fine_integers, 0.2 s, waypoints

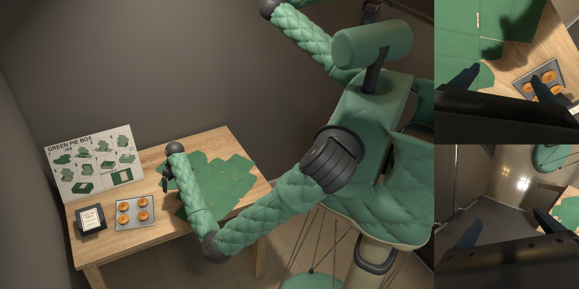R 246 -768 669, 0 0 -100, 0 100 0, 110. L 793 137 117, 8 10 -99, 12 99 11, 110. Base. Camera -87 1062 1466, 42 -62 -66, -85 -53 -3
24641,-76826,66917,1,-31396,-31,11000,79261,13703,11713,1868,30577,1555,11000,0,0,0

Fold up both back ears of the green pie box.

24651,-76809,66925,2,-31395,-15,11000,78087,14009,11476,1391,31131,1422,11000,1,-5,0
